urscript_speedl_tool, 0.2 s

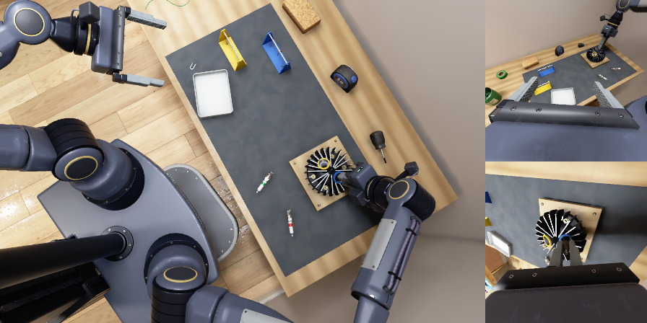R 261 900 91, -30 91 27, 59 40 -70, 12. L -170 670 323, 84 54 2, -3 9 -100, 110. Base. Camera 990, 0 99 15, 100 0 0

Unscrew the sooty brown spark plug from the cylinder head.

speedl(in_tool([0.001, -0.003, -0.002, 0.00, 0.00, 0.00]), a=5) # right
rq_move(199) # right
speedl(in_tool([0.000, 0.000, 0.000, 0.00, 0.00, 0.00]), a=5) # left
rq_move(0) # left
set_base([0.000, 0.000, 0.00])
